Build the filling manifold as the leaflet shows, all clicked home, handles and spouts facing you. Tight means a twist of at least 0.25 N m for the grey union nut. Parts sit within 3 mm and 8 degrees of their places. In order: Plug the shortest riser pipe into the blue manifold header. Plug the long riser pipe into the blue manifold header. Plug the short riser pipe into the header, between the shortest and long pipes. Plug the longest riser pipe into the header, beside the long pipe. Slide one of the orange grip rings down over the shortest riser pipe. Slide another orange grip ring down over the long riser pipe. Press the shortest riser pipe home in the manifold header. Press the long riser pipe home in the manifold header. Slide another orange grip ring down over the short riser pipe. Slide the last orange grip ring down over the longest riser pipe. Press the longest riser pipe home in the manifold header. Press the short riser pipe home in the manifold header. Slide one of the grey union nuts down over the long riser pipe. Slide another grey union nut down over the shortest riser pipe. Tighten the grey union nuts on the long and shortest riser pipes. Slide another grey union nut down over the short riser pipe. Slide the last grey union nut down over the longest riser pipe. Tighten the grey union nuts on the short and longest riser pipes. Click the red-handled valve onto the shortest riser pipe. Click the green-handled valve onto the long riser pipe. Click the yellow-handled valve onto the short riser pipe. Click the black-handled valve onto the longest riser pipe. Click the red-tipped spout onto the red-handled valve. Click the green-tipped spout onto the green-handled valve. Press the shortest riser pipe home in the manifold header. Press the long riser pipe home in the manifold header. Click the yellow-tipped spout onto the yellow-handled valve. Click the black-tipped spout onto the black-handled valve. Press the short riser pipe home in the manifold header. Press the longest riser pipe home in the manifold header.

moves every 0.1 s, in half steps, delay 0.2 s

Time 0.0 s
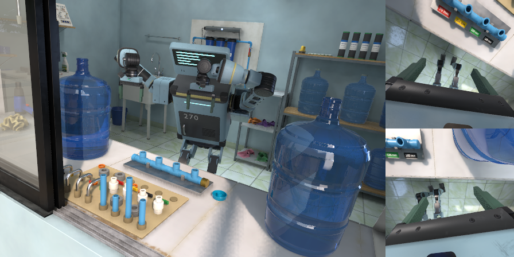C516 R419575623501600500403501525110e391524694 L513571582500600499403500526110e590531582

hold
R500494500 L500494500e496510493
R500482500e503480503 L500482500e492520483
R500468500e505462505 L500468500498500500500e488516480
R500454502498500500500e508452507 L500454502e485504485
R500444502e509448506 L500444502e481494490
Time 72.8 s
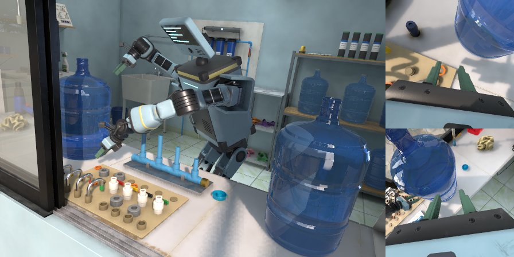C516 R393543636440574469454500589044e425515729 L400630551440578521533500594041e497549516

L500508500
hold
hold
hold
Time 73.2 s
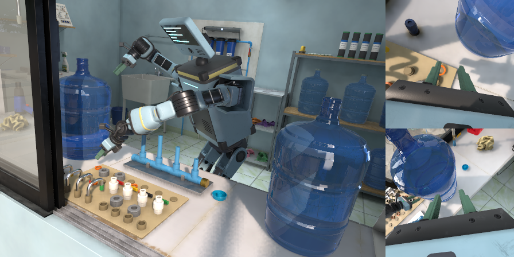C516 R393543636440574469454500589044e425515729 L400631551440578521533500594041e497550516

hold
L496494491502500501500
L494488483502498504500
L491492479501498505500
L490498481501500505500
L495508488501500505500
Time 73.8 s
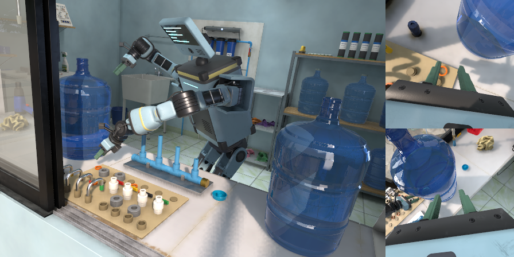C516 R393543636440574469454500589044e425515729 L400630549439577521533500595041e497550515

L499512495501500503500
hold
L500502500
hold
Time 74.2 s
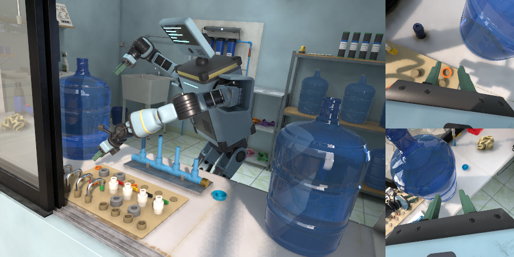C516 R393543636440574469454500589044e425515729 L399631547437575522533500595041e498552515

hold
hold
L497514501
L497528501
L497540501e491522511
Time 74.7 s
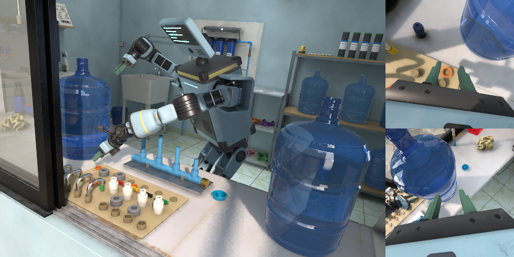C516 R393543636440574469454500589044e425515729 L398632547437575522533500595041e498553515

L498546499e490526513
L500540500
L500526500
L498510499
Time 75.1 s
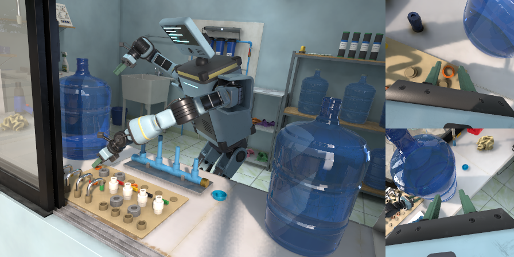C516 R393543636440574469454500589044e425515729 L398641547437575522533500594041e497558517

hold
hold
L500502500500500500460
hold
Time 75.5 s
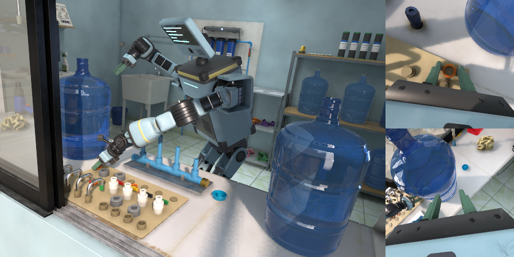C516 R393543636440574469454500589044e425515729 L398643547437574522533500594041e496560518

hold
hold
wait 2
L501494503
L501480503
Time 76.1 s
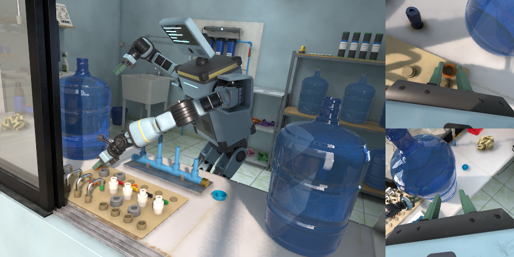C516 R393543636440574469454500589044e425515729 L398643547437574522533500595030e496560518

L501456498500498500500
L503436499500494500500
L507418500500488500500e520454477
L513408501501482498500e529458473
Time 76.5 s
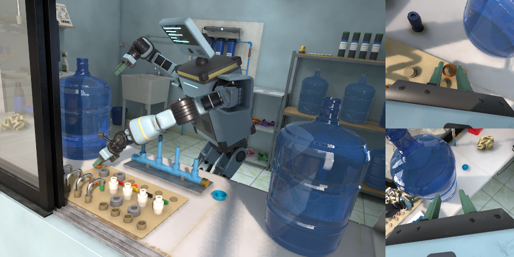C516 R393543636440574469454500589044e425515729 L398638547437574522532500595030e497557517

L517402498501476498500e530458476
L517398498500472500500e527452481
L517402498500470500500e521452487
L516402500500470500500e516452493
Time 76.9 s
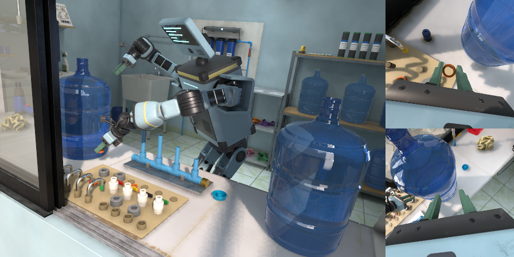C516 R393543636440574469454500589044e425515729 L401618546435575513519500598030e503547511

L519402499501472498500e514450496
L519402499501472498500e511444502
L519402499500470500500
L519400499500470500500
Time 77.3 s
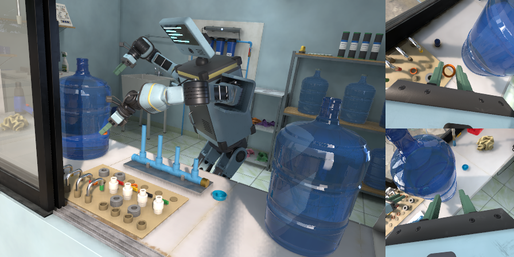C516 R393543636440574469454500589044e425515729 L405596546433574498496500600030e507536509

L519402499501472498500
L519404499499472497500e504440516
L519408499498472499500e501440522
L519416499500474500500e499450522
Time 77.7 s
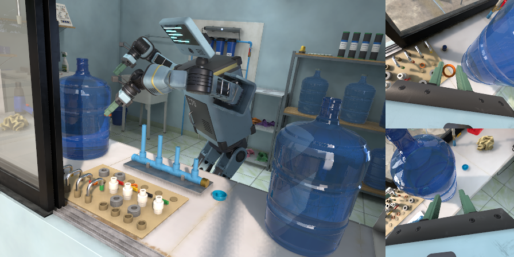C516 R393543636440574469454500589044e425515729 L409574545435574483474499597030e508524511

L514436499501482498500e499464518
L507458500500490500500
L503484499500494500500
hold
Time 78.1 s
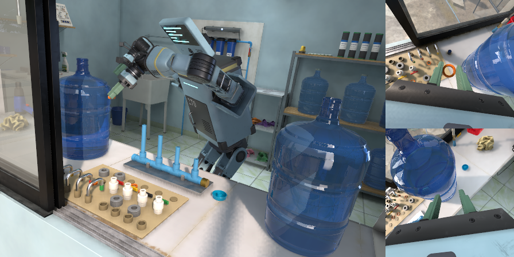C516 R393543636440574469454500589044e425515729 L413555545440574471457500590030e509513515

hold
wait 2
B499500501
B495503510
B488509526
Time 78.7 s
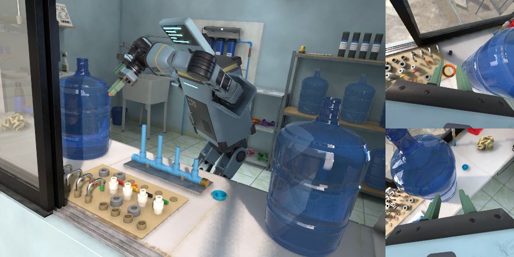C516 R393543636440574469454500589044e425515729 L413553545441574469454500589030e509512516

B479515543
B473520555
B470522561
B471521559
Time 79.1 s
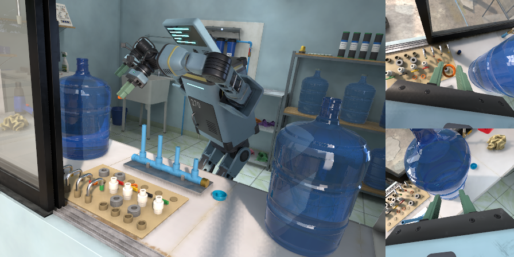C516 R402544621444574464446500584044e425515720 L431553533444575464446500584030e524512513

B474518553
B480514542
B489508525
B497504511
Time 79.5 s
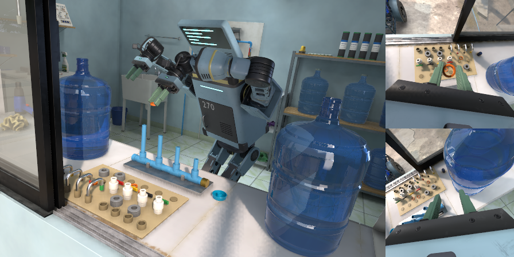C516 R423543597451574455432500574044e428515697 L467553515450574455432499574030e563512512

B504505511
B510512525
B514520541
B517527553
